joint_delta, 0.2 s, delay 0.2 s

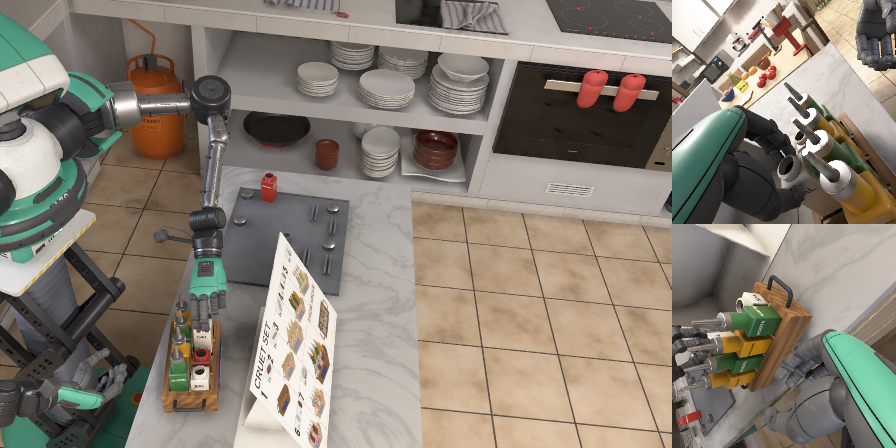R joints -50 67 22 125 121 -37 51, 323 -194 139, -2 100 -7, 68 -4 -74, 30, tips 15 24 125, 21 70 125, 4 69 125, -12 70 122, -28 72 109. L joints 94 42 -113 112 60 -15 23, 445 -35 147, 18 -28 -94, -37 87 -33, 28, tips 14 -22 125, 23 -66 125, 6 -66 126, -10 -43 56, -22 -42 50. Torso joints 353. Base. Camera 917 -818 1232, -19 73 -66, 94 32 9

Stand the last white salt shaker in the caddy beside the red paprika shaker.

R500500500500500500500501t500500500m500500500r500500500l500499500 L480498506492482503504485t502478494i499512497m499510496r500501500l500500500 B500500500
